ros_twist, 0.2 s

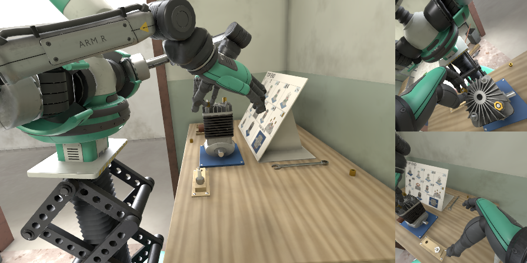R 420 -206 251, -8 57 -82, 99 15 0, 96, tips 15 -17 120, 21 111 121, 4 111 122, -13 112 119, -28 109 99. L 390 64 210, 0 -1 -100, 100 3 0, 7, tips 16 -35 124, 24 -59 124, 6 -55 124, -10 -43 56, -22 -42 51. Base. Camera 374 -680 347, -4 95 -30, 100 1 -9

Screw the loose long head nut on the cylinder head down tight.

right_twist: {linear: {x: 0.000, y: 0.000, z: 0.000}, angular: {x: 0.00, y: 0.00, z: 0.00}}
right_gripper: {position: 0.096}
right_thumb: {thumb_x: 0.000, thumb_y: 0.000, thumb_z: 0.000}
right_index: {index_x: 0.000, index_y: 0.000, index_z: 0.000}
right_middle: {middle_x: 0.000, middle_y: 0.000, middle_z: 0.000}
right_ring: {ring_x: 0.000, ring_y: 0.000, ring_z: 0.000}
right_little: {little_x: 0.000, little_y: 0.000, little_z: 0.000}
left_twist: {linear: {x: -0.002, y: 0.002, z: 0.000}, angular: {x: 0.00, y: 0.00, z: 0.00}}
left_gripper: {position: 0.010}
left_thumb: {thumb_x: -0.001, thumb_y: 0.011, thumb_z: 0.001}
left_index: {index_x: 0.001, index_y: -0.011, index_z: 0.001}
left_middle: {middle_x: 0.000, middle_y: -0.010, middle_z: 0.002}
left_ring: {ring_x: 0.000, ring_y: 0.000, ring_z: 0.000}
left_little: {little_x: 0.000, little_y: 0.000, little_z: 0.000}
cmd_vel: {linear: {x: 0.000, y: 0.000}, angular: {z: 0.00}}
